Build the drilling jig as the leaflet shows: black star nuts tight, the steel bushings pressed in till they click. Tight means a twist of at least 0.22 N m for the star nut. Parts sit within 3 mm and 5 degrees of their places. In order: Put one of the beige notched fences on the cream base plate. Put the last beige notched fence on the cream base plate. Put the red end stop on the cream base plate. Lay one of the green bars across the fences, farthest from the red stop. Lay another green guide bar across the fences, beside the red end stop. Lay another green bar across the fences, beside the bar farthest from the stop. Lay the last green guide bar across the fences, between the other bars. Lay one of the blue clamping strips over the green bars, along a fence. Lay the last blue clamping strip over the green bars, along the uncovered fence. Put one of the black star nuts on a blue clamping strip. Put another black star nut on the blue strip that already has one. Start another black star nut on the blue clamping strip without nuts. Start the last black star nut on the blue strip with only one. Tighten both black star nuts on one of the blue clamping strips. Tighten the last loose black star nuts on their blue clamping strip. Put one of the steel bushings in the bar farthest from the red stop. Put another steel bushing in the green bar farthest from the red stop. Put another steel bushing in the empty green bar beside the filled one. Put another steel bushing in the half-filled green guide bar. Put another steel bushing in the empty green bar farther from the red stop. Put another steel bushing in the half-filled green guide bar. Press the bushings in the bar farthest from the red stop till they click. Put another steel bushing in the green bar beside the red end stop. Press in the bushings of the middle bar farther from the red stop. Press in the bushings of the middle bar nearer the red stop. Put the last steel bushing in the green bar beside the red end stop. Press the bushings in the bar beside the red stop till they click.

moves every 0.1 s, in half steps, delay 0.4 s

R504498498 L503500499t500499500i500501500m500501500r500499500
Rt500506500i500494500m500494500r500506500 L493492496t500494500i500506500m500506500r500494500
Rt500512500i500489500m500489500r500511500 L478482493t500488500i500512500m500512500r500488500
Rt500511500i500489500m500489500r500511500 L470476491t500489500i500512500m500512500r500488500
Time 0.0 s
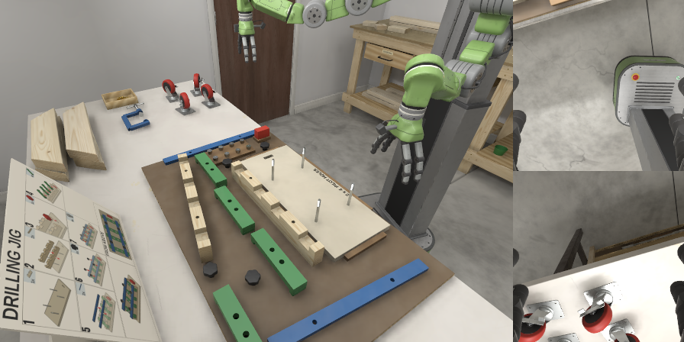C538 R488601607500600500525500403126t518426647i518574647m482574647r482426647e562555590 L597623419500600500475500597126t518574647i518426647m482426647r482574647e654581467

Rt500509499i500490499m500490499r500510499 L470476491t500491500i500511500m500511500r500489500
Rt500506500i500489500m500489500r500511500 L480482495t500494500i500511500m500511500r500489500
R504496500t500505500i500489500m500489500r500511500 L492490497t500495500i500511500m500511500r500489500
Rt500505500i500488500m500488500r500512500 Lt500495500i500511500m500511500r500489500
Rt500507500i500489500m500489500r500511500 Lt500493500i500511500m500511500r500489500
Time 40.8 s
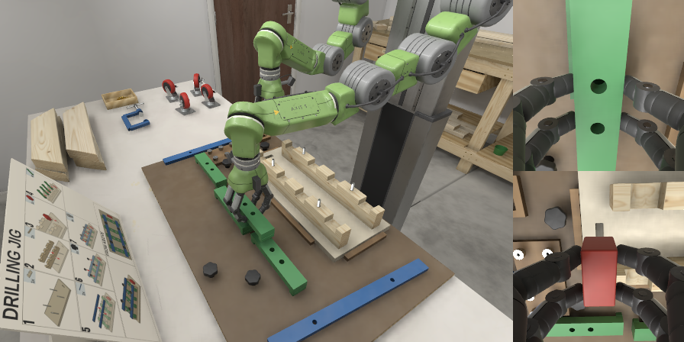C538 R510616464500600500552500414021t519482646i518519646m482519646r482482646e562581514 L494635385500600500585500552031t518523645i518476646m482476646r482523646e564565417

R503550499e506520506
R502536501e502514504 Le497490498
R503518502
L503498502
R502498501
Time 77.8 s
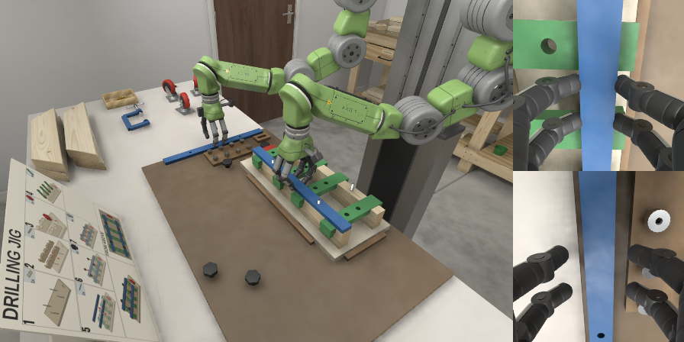C538 R459642488500600500552500415046t519469647i518531647m482531647r482469647e536587496 L525630409501600500414501449024t519519645i518480646m482480645r482519645e599587414

Rt500508497i500487496m500487496r500512496 Lt500504500i500496500m500496500r500504500
Rt500502500i500498500m500498500r500502500 L503492499t500506501i500494500m500495500r500506500
Rt500504499i500495498m500495498r500505498 L501476498i500496500
Rt500512495i500483492m500483492r500517492 L499462490
Rt500502499i500497499m500497499r500503499e498502499 L486468461e479470488
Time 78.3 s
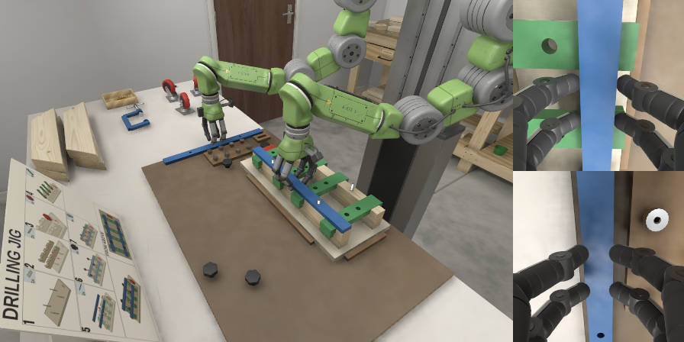C538 R460642488500600500552500414010t519488647i518513647m482513647r482487647e536587496 L525630408501600500414501449030t519522645i518477646m482477646r482522646e599587414

Rt500496502i500504503m500504503r500496503 L472482430
Ri500505503m500504503 L461500406
L458514400
Rm500501500r500498500 L457524397499500502500
L459528398
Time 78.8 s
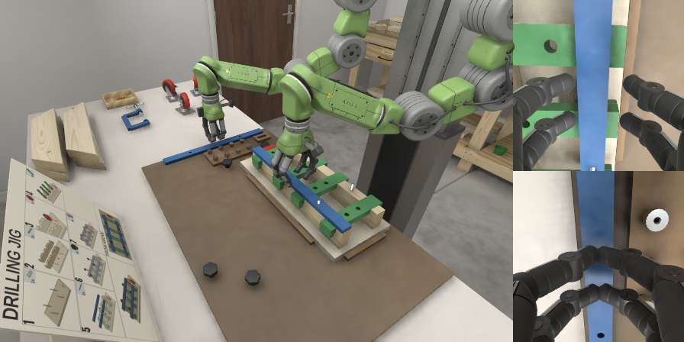C538 R460642488500600500552500414000t519492645i518506644m482507645r482494644e536588496 L523624403501600500414501449040t519528647i518472646m482472646r482528646e595581411

L459528398
L459528398
L459530398
L459530401
L461528406
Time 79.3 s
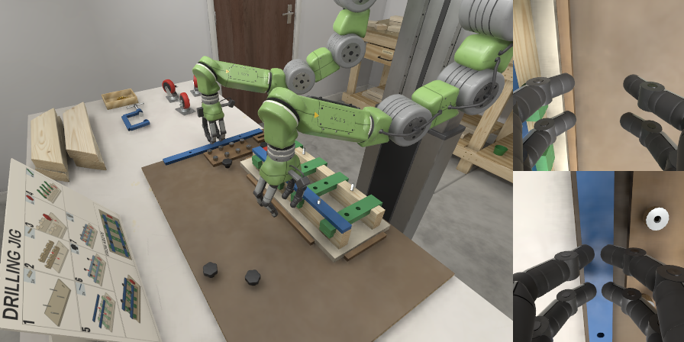C538 R460642488500600500552500415005t519489647i518510647m482510647r482490647e536588496 L511629378502600501414502449040t519528647i518472646m482472646r482528646e581581400

L465524414497500505500
L475518433
L484510457
L494504480
hold
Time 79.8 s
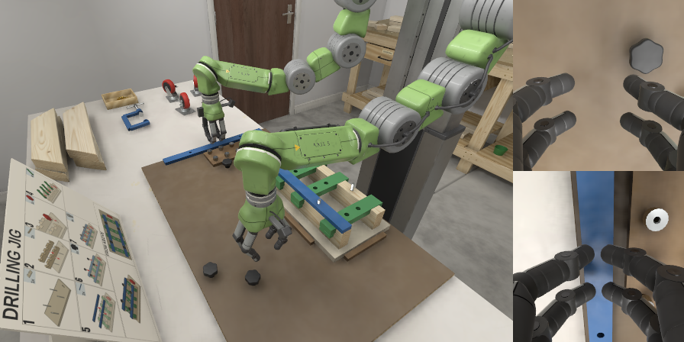C538 R460642488500600500552500414005t519489647i518510647m482510647r482489646e536588496 L500637353502600501414502449040t519528647i518472646m482472646r482528646e567573386

hold
hold
hold
hold
R503508502 L500512500t500499500i500501500m500501500
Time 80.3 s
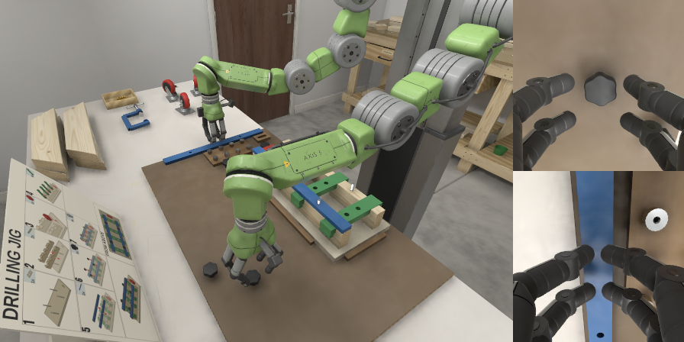C538 R460642488500600500552500414005t519489647i518510647m482510647r482489646e536588496 L497639344500600500414500449040t519528647i518472646m482472646r482528646e564569382

R505518503 L500524500t500493498i500509498m500509498r500492498
R505520503 L500530500t500498500i500502500m500501500r500499500
R503516499 L503528499t500495499i500506499m500506499r500494499
R503508499 L503516499t500503501i500497501m500497501r500502501
R503506499t499500500 L504506500r500502501
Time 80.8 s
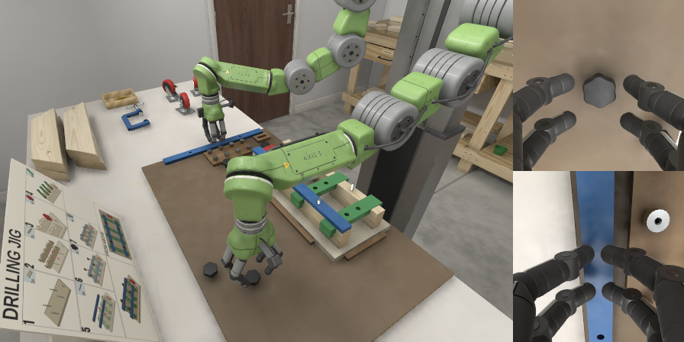C538 R460644488500600500552500415005t519489647i518510647m482510647r482489646e537588496 L496642344500600500414500449036t519526646i518474646m482474646r482527646e563569382

R498506496 Lt500503501
R492506493t499499500i500501500
R489506491
R489506491i500502501m500501501
R489506491
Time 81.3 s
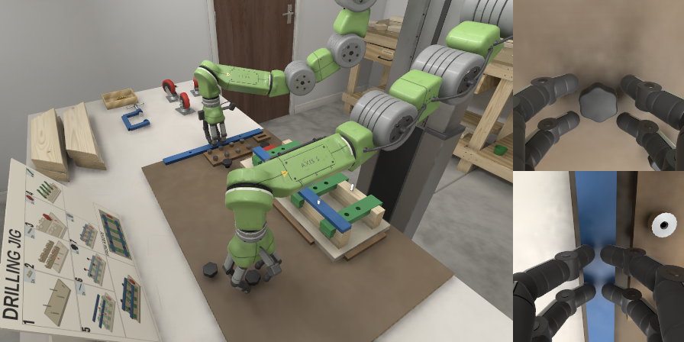C538 R460646488500600500552500414003t518490646i518509646m482510646r482490646e536589496 L496646344500600500414500449035t519526646i518475646m482475646r482526646e563569381

R488506493t500499501i500502501m500502501r500499501
R490506494i500503501
R490506494m500503501
R494506494t500498501r500499501
R499504497
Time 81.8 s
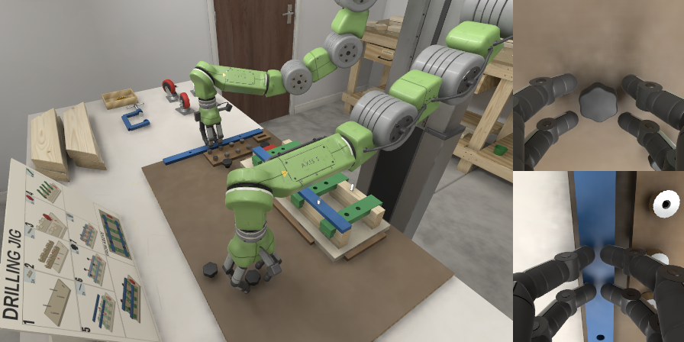C538 R456646486500600500552500414004t518490646i518509646m482509646r482490646e533588495 L496646344500600500414500449036t519526647i518474646m482474646r482526646e563569381

R503500499i500502501
R503492499m500502501r500498501
R503486499m500502501
R502482501i500499500m500499500r500499500
Rt500501500r500501500
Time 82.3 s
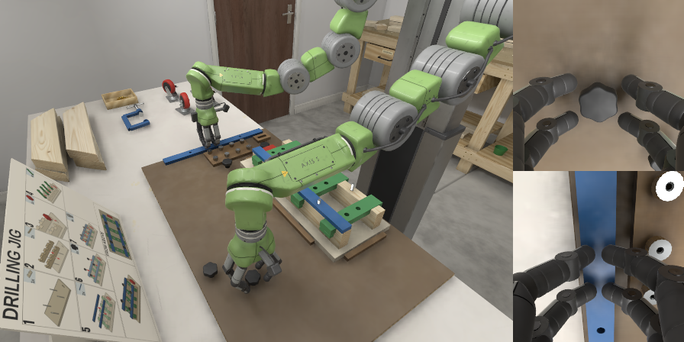C538 R454646485500600500552500414005t518490647i518511647m482511646r482490647e531587495 L496646344500600500414500449036t519526647i518474646m482474646r482526646e563569381

hold
R504498500
hold
hold
hold
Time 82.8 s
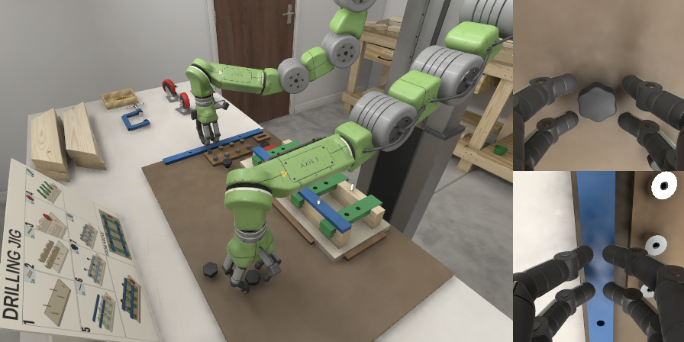C538 R454643485500600500552500415006t518489647i518511647m482511647r482489647e531586495 L496646344500600500414500449036t519526647i518474646m482474646r482526646e563569381

L503498502
L505496503
hold
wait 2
R499482497t500495500i500504500m500504500r500495500
R492468493t500490500i500510500m500510500r500489500
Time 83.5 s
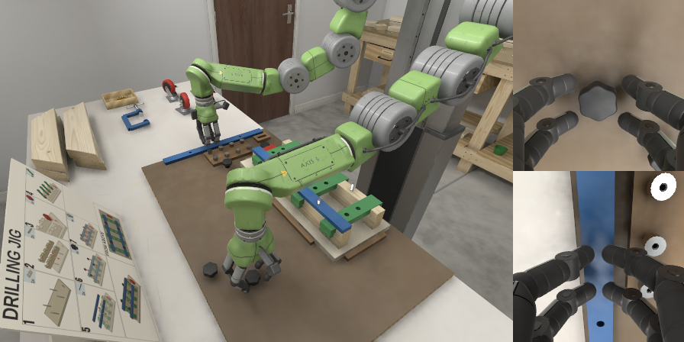C538 R455643485500600500552500415006t518490647i518511647m482511647r482490647e531586495 L496645344500600500414500449036t519526647i518474646m482474646r482526646e563570382

R472472481t500485500i500515500m500515500r500484500
R450488470t500487500i500514500m500514500r500486500
R440502464
R443512463
R456514471
R474512482
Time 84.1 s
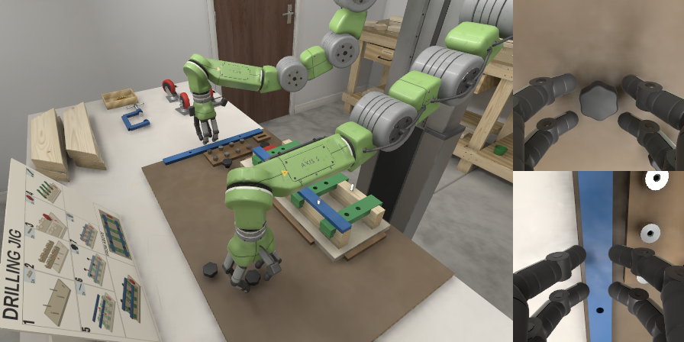C538 R450639482500600500552500415028t518477647i518521647m482521647r482478647e525582493 L496645344500600500414500449036t519526647i518474646m482474646r482526646e563570382

R489506491
hold
hold
hold
R517494510t500504500i500497500m500496500r500504500
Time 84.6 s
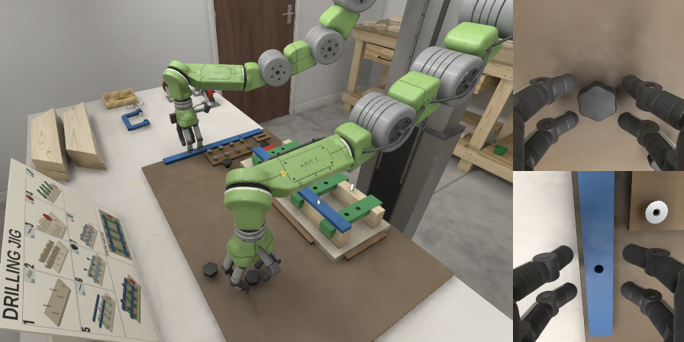C538 R438642475501600500552500415040t518472647i518528647m482528647r482472647e514577489 L496646344500600500414500449036t519526647i518474646m482474646r482526646e563570382

R534490521t500510500i500491500m500491500r500510500
R556486531t500513500i500487500m500487500r500513500
R570480540t500513500i500487500m500487500r500513500
R574480544500498500500t500507499i500494499m500494499r500507499
R570482542t500505499i500494499m500494499r500506499
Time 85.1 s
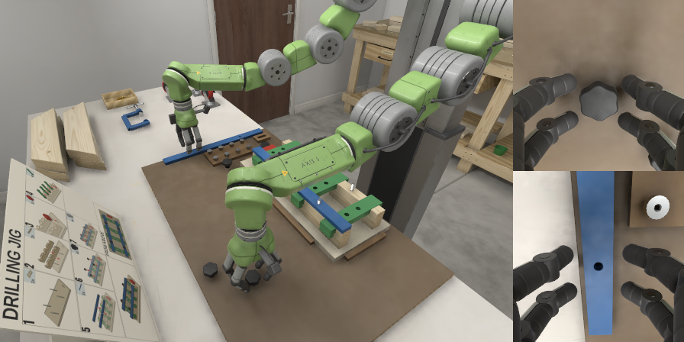C538 R440642476500600500552500415037t518474647i518527647m482526647r482474647e518579491 L496646344500600500414500449036t519526647i518474646m482474646r482526646e563570382

R555486533t500507497i500491496m500491496r500510496
R539490521t500501500i500498500m500498500r500502500
R519496511t500503499i500496498m500495498r500505498
Rt500508497i500488495m500488495r500512495
Rt500499500i500500501m500500501r500501500
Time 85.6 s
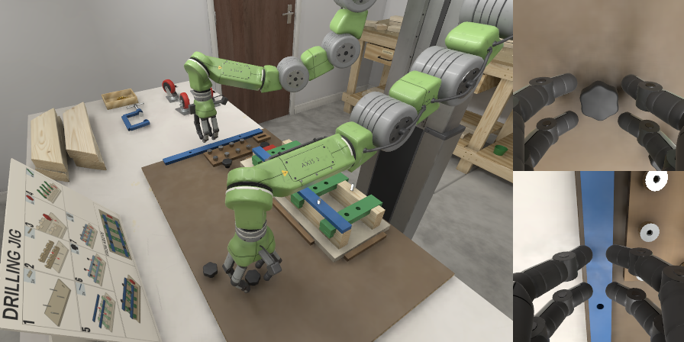C538 R456637486499600499553500415008t518489646i518513646m482513646r482488647e534586496 L496645345500600500414500449036t519526647i518474646m482474646r482526646e563569381

Rt500496502i500503503m500504502r500496502
hold
Rm500502501
R504496500i500501500
hold
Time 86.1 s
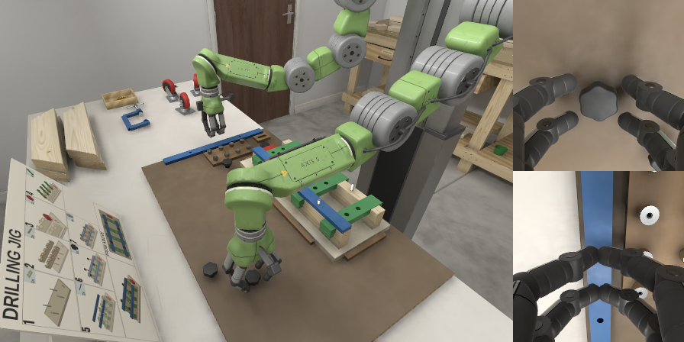C538 R460637488500600500553500415000t518492645i518507645m482508645r482493645e536586496 L496646344500600500414500449036t519526647i518474646m482474646r482526646e563570382

hold
hold
R504516500
R504534500
R504540500
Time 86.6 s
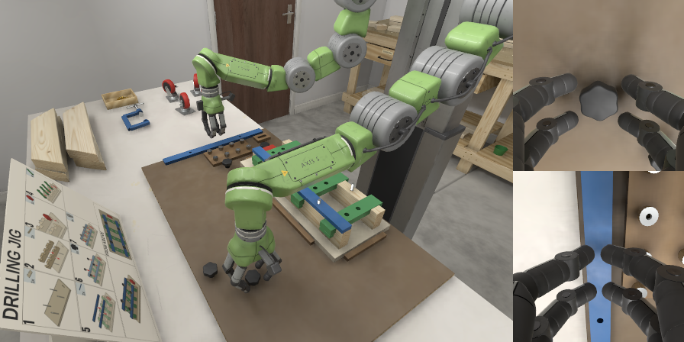C538 R460636488500600500553500415005t518490647i518510647m482510647r482490646e536586496 L496645344500600500414500449036t519526647i518474646m482474646r482526646e563570382

R502534501
R503526502
R504518500500502500500
R503508499
hold
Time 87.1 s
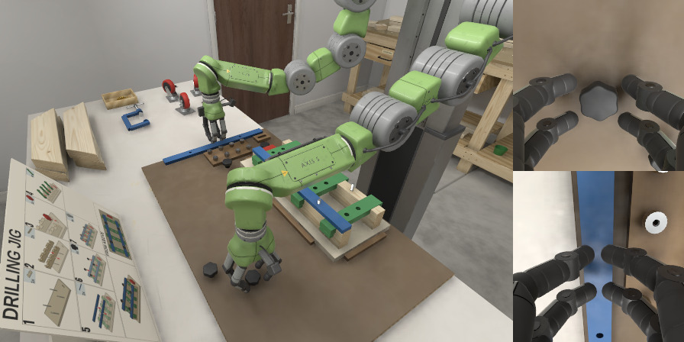C538 R460644488500600500553500415005t518490647i518510646m482510647r482490646e537589496 L496645344500600500414500449036t519526647i518474646m482474646r482526646e563570382

R498506496
R492506493 L502500501
R489506491
R489506491
R489506491i500501501m500501501r500499501
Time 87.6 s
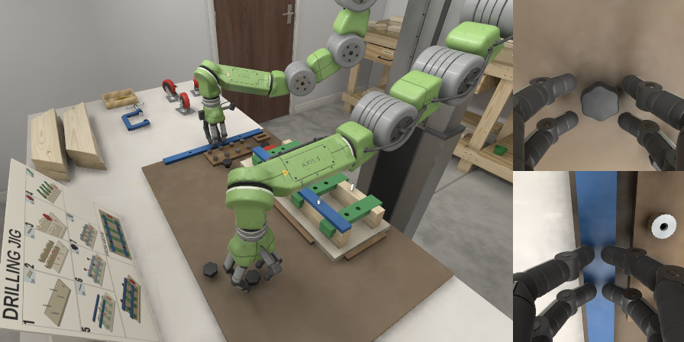C538 R460646488500600500552500414004t519490646i518510646m482510646r482490646e536589496 L496645344500600500414500449036t519526647i518474646m482474646r482526646e563569382

R489504491t500498501
R491504492m500502501r500498501
R491506492i500502501
L502498501
R498504499m500502501
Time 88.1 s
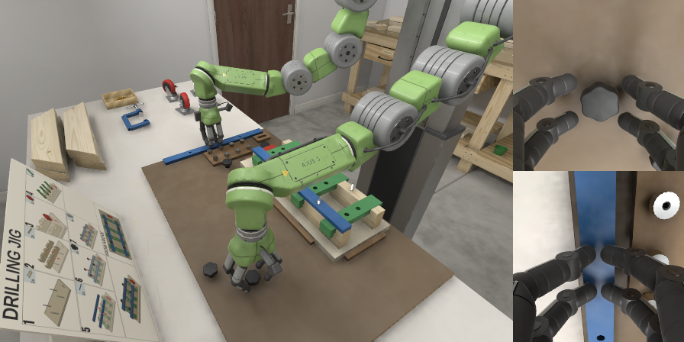C538 R456646486500600500552500415003t519490646i518510646m482509646r482491646e533588495 L496646344500600500414500449036t519526647i518474646m482474646r482526646e563569381

R500498500t499498501
R502492501m500502501
R503486499t499498500
R504482500t500500499i500500499m500500499r500500499
R504486500t501501499
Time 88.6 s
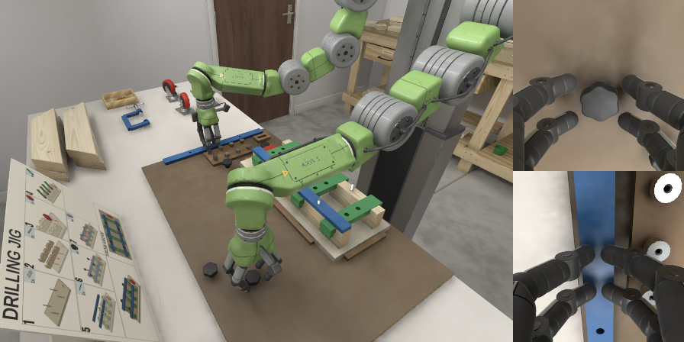C538 R455645485500600500552500414005t519490647i518510647m482510647r482490647e531587495 L496646344500600500414500449036t519526647i518474646m482474646r482526646e563569381

Rr500501500
hold
R500498500
R500496500t500497500i500503500m500503500r500496500
R498482499t500491500i500509500m500509500r500491499
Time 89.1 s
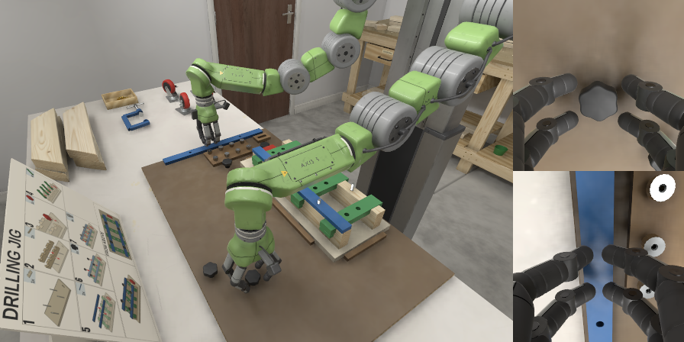C538 R455643485500600500552500415006t519489646i518511646m482511646r482489646e532587495 L496645344500600500414500449036t519526647i518474646m482474646r482526646e563570382

R494470494t500486500i500514500m500514500r500485499
R472474481t500486500i500514500m500514500r500486500
R451488468
R441502462
R443512463
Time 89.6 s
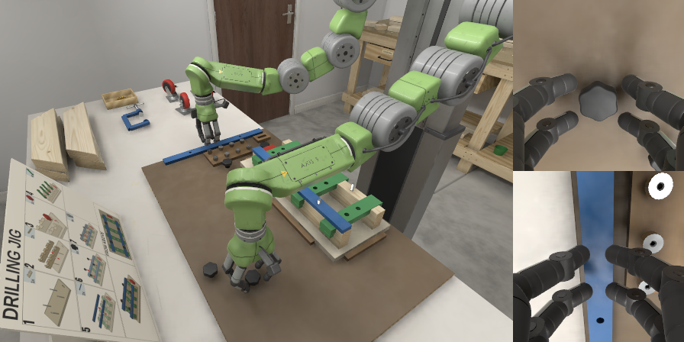C538 R454640485500600500552500415021t519481646i518518646m482518646r482482646e530586495 L496646344500600500414500449036t519526647i518474646m482474646r482526646e563570382

R456514471r500499500
R474512482
R490506494
hold
hold
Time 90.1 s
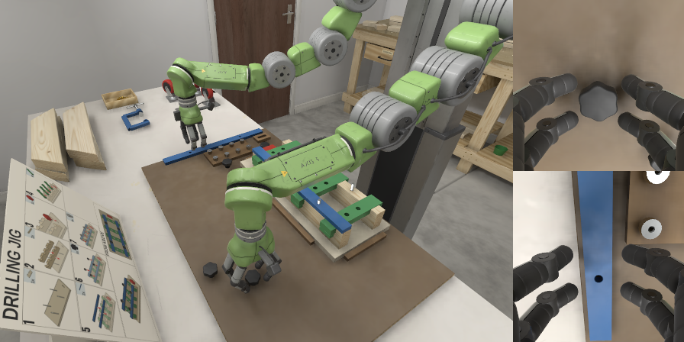C538 R440641476501600500552500415040t519472646i518527646m482527646r482473646e516578490 L496646344500600500414500449036t519526647i518474646m482474646r482526646e563570382

R503498499499500502500
hold
R504498500t500502500i500498500m500498500r500502500
R518494509t500508500i500492500m500492500r500508500
R534490521t500512500i500489500m500489500r500512500
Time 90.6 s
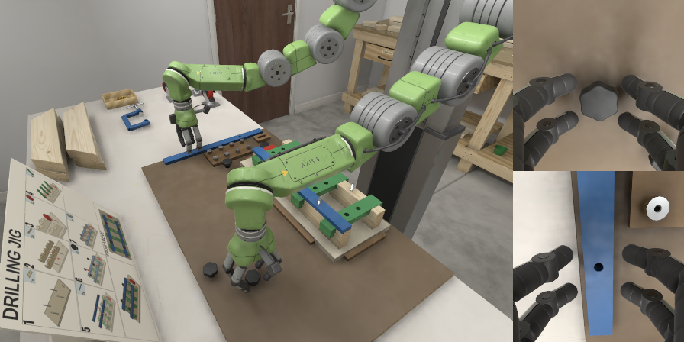C538 R438642475500600500552500415040t519472646i518528646m482527646r482473646e515578489 L496645344500600500414500449036t519526647i518474646m482474646r482526646e563570382

R555486533t500512500i500489500m500489500r500512500
R567482540t500511500i500489500m500489500r500511500
R571480541t500507497i500489496m500489496r500511496e561516518 Le495496497
R568482539t500501500i500499500m500499500r500501500
R553486532t499500500i500500501m500500501r500501500
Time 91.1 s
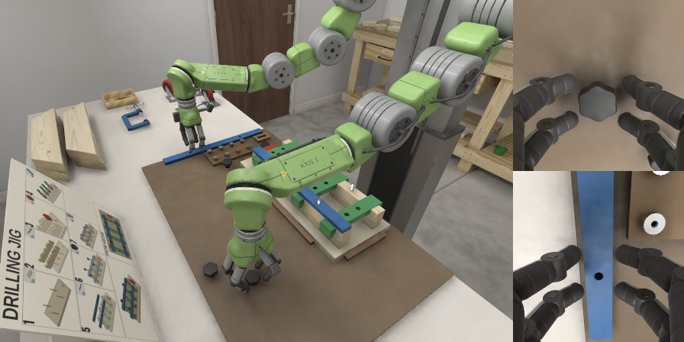C538 R444641479499600499552500414019t519483647i518518646m482518646r482482647e521582492 L496646344500600500414500449036t519526647i518474646m482474646r482526646e563570382

R536492522t500511496i500486494m500486494r500514494
R519496511t500500501i500500501m500500501r500500501
Rt500504499i500493498m500493498r500506498
Rt500506498i500491496m500490496r500510496
Rt500498502i500503502m500502502r500497502
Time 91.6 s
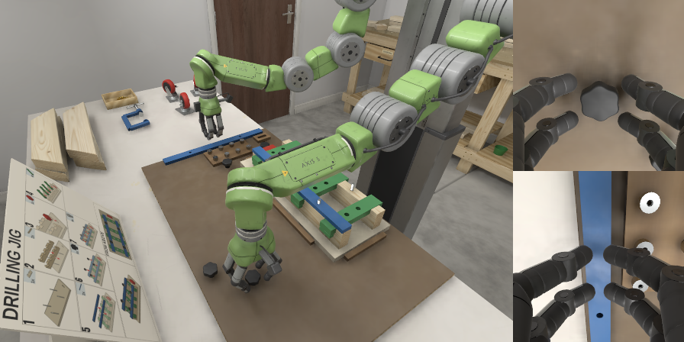C538 R459637488499600499552500415003t518491645i518509645m482509645r482492645e535586496 L496645344500600500414500449036t519526647i518474646m482474646r482526646e563570381

R503500499t500497502m500504502
R504514500t500497501
R505532503
R505538503500498500500
R503534502
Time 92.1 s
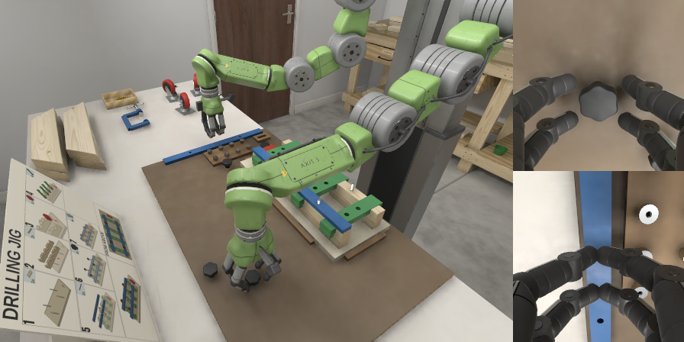C538 R459637488500600500552500414001t518491647i518508646m482508646r482492646e536586496 L496646344500600500414500449036t519526647i518474646m482474646r482526646e563570382

R503526499502500501500
R503518499
hold
Rr500499500
R499506497
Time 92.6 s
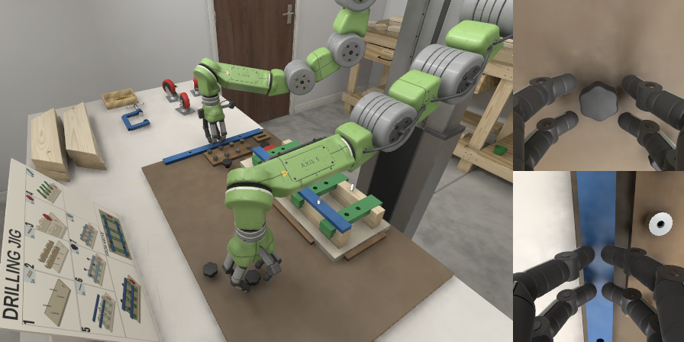C538 R460645488500600500553500415005t518490646i518510647m482510647r482490647e537589496 L496646344500600500414500449036t519526647i518474646m482474646r482526646e563570382

R494506494r500499500
R488506493m500502501
R488506493i500502501
R489506491t500499501
R489506491i500503501r500498501
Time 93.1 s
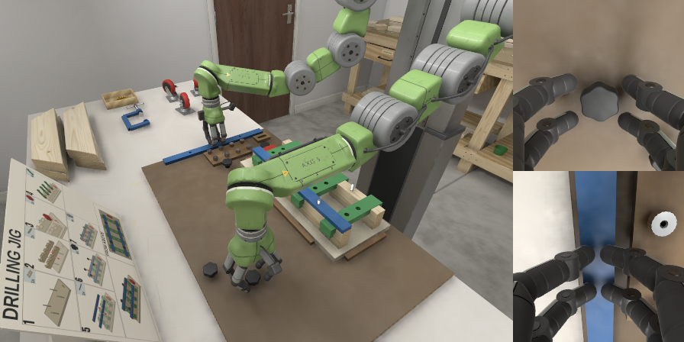C538 R459646488500600501552501415003t519490646i518509646m482509646r482490646e536589496 L496645344500600500414500449036t519526647i518474646m482474646r482526646e563570381

R488506493
R490506494m500503501
Rt500498501
R499506497
R501500498
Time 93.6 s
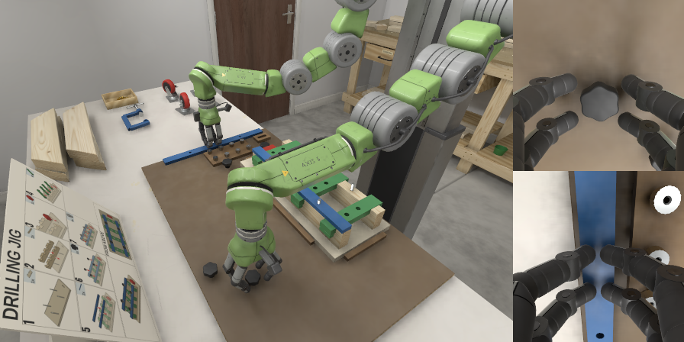C538 R455646486500600501552501415003t519491646i518510646m482510646r482490646e532587495 L496645344500600500414500449036t519526647i518474646m482474646r482526646e563570381

R503494499t499497501i500502501
R502486501i500502501m500502501
R502482501t500499500i500499500m500500501r500501500
Rt500501500m500499500r500501500
R504494500t500502499
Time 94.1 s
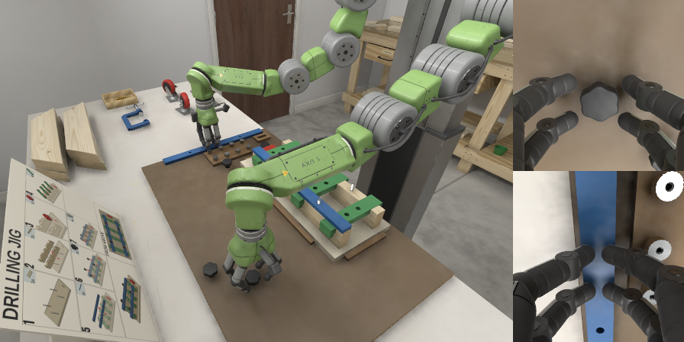C538 R454645485500600501552500415007t519489647i518511647m482512647r482489647e531587495 L496646344500600500414500449036t519526647i518474646m482474646r482526646e563570381

hold
hold
hold
R503498499
R501488498t500494501i500505500m500505500r500495500
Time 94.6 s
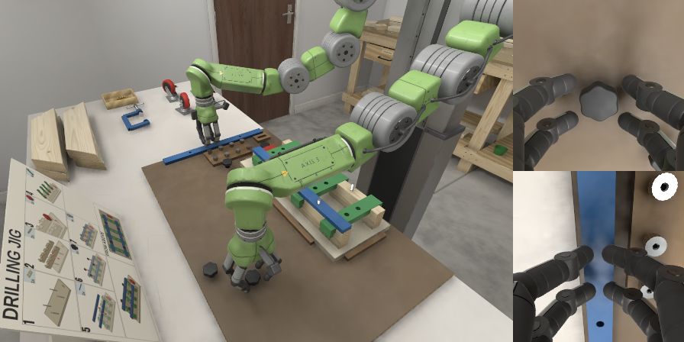C538 R454643485500600500552500415005t518490646i518511647m482511647r482489647e531586495 L496646344500600500414500449036t519526647i518474646m482474646r482526646e563570382

R499474497t500489501i500511500m500510500r500489500
R484470488t500484500i500516500m500515500r500484500
R462480475i500513500m500513500r500486500
R444496464
R438508463t500497500
R447514468
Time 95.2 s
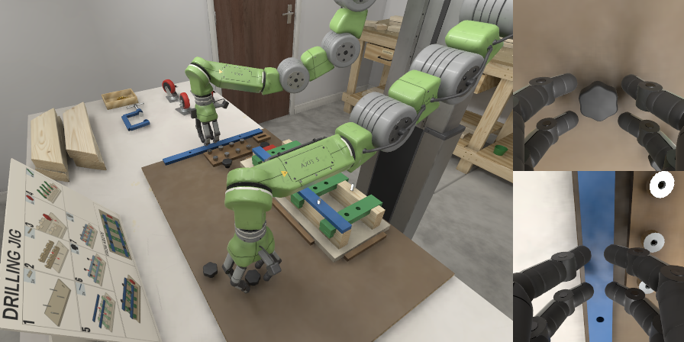C538 R454640485500600500552500415019t518482647i518517647m482517647r482483647e530585494 L496646344500600500414500449036t519526647i518474646m482474646r482526646e563570382

R465514477
R484510488
R496502495
hold
hold
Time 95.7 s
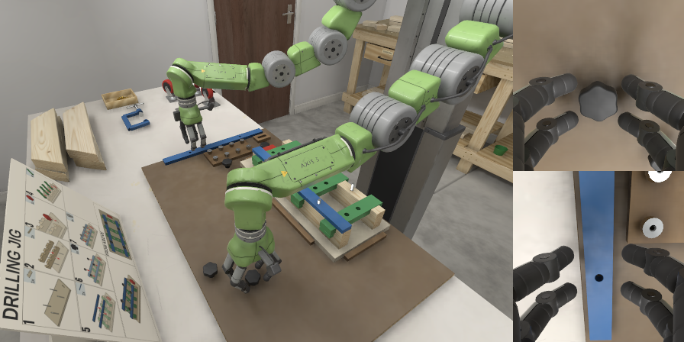C538 R440641476501600501552500415039t518472647i518527647m482528647r482472647e515577489 L496646344500600500414500449036t519526647i518474646m482474646r482526646e563570382

hold
R517496510t500506500i500494500m500493500r500506500
R536490522t500512500i500488500m500488500r500512500
R555486533t500512500i500487500m500487500r500513500
R568480539t500512500i500488500m500488500r500513500
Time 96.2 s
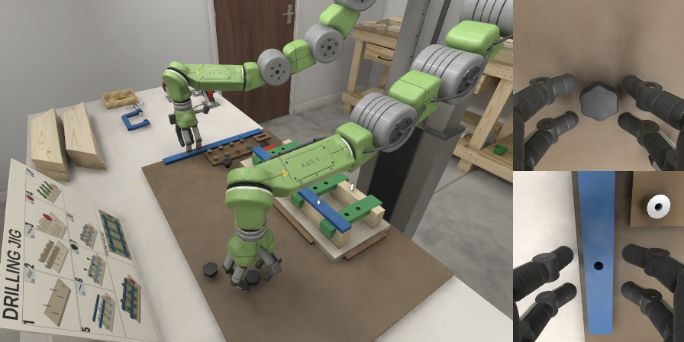C538 R438642475500600500552500415040t518472647i518528647m482528647r482472647e515577489 L496646344500600500414500449036t519526647i518474646m482474646r482526646e563570382

R575480543498500499500t500508497i500488496m500487495r500512496
R570482542t500502499i500497499m500497499r500502499
R553486532t500504499i500494498m500494498r500506498
R536490522t500513495i500482492m500483492r500518492
R519496511t500499501i500501501m500501501r500499501
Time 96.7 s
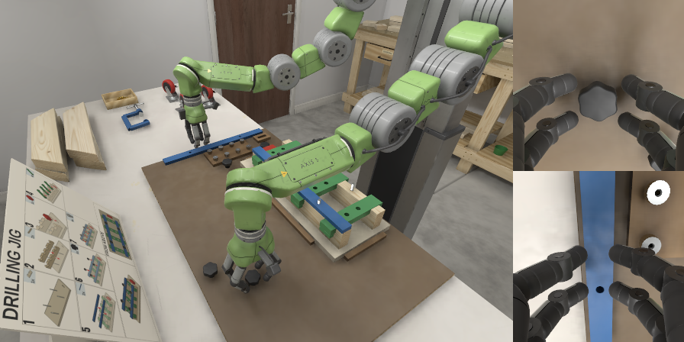C538 R450639482499600500552501415011t518487647i518514647m482514647r482486647e529584494 L496646344500600500414500449036t519526647i518474646m482474646r482526646e563570382

Rt500506497i500489495m500489495r500511495
Rt500497502i500505503m500505503r500496503
Ri500505502m500504502
R503500502r500496502
R503514502
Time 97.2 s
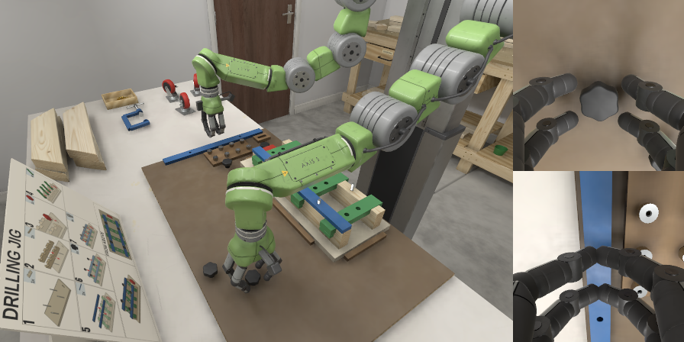C538 R460637488499600499552500415000t518492645i518506644m482507645r482493645e536586496 L496646344500600500414500449036t519526647i518474646m482474646r482526646e563570381

R506532501
R504538500
R503534502
R503526502
R503518502
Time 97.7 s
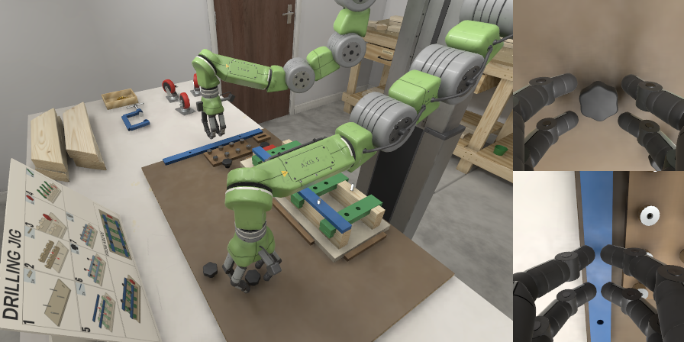C538 R460639488500600500552500415005t518490647i518510646m482510646r482490647e536588496 L496646344500600500414500449036t519526647i518474646m482474646r482526646e563570382

hold
R503506499
R498506496501500498500t500499500
R492506493m500501500
R489506491i500500501
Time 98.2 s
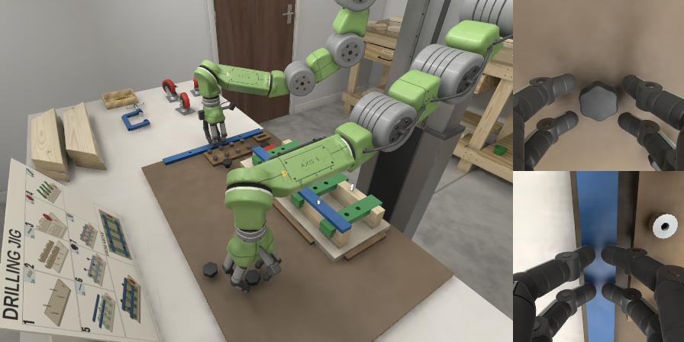C538 R460646489500600500552500415004t518490646i518510646m482510646r482490646e537589497 L496645344500600500414500449036t519526647i518474646m482474646r482526646e563570382

R489506491t500499501m500502501
R489506491i500501501
R491506492t500498501r500498501
R489506491t500498501
R491506492i500503501
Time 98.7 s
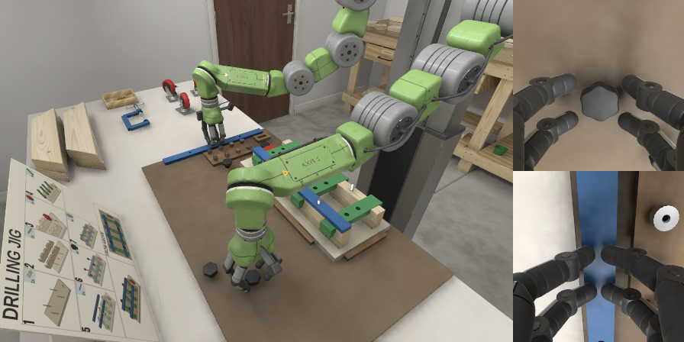C538 R458646487500600500552500415003t518490646i518509646m482510646r482491646e534588496 L496646344500600500414500449036t519526647i518474646m482474646r482526646e563570381

R494506494t500498501m500502501r500498501
hold
R502500501i500503501
R502494501t500498501r500498501
R502486501t500498501m500502501r500498501
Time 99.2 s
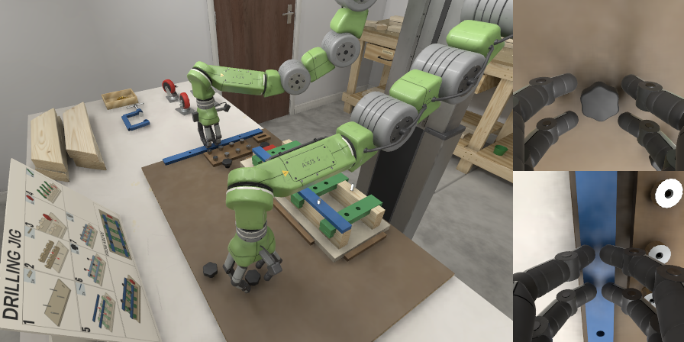C538 R455646485500600500552500415004t519490646i518510646m482510646r482490646e531587495 L496646344500600500414500449036t519526647i518474646m482474646r482526646e563570381

R503482499t500499500i500500501m500500501r500499500
R504486500t500501500i500499500m500499500r500501500
Rt500501499i500498499
Rm500499499
hold
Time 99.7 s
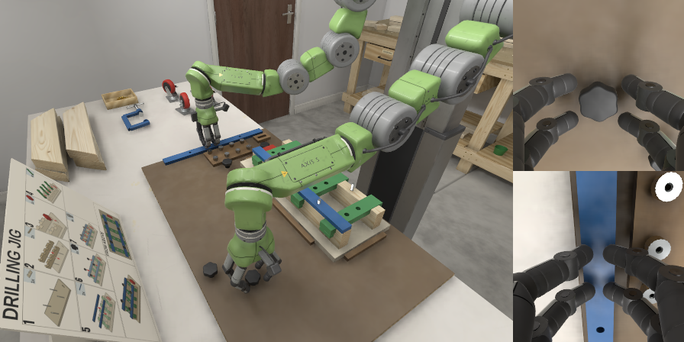C538 R454644485500600500552500415008t519488647i518512647m482512647r482488647e531587495 L496646344500600500414500449036t519526647i518474646m482474646r482526646e563570382

hold
hold
R501482498t500495500i500506500m500506500r500494499
R494468494t500489500i500512500m500512500r500489499
R472472481t500484500i500516500m500516500r500484500
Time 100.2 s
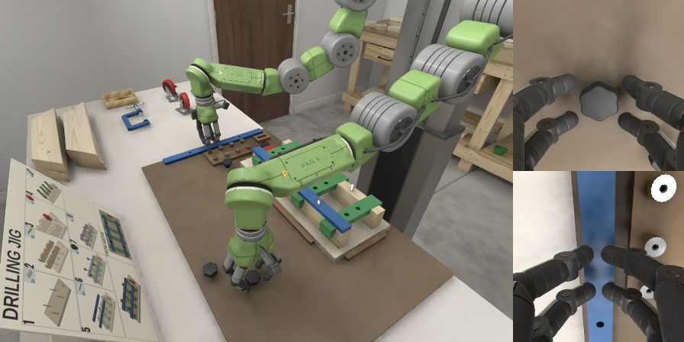C538 R455643485500600500552500415005t519489646i518510646m482510647r482489647e531587495 L496646344500600500414500449036t519526647i518474646m482474646r482526646e563570382

R451488468i500513500m500513500r500487500
R439502461
R442512465
R456516471
R474512482
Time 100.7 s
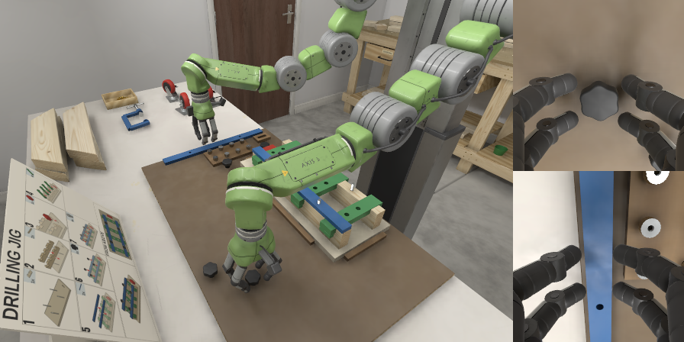C538 R449639481501600500552500415034t519474647i518524646m482524647r482476647e525583493 L496645344500600500414500449036t519526647i518474646m482474646r482526646e563570382

R491506492
hold
hold
R502498501
hold
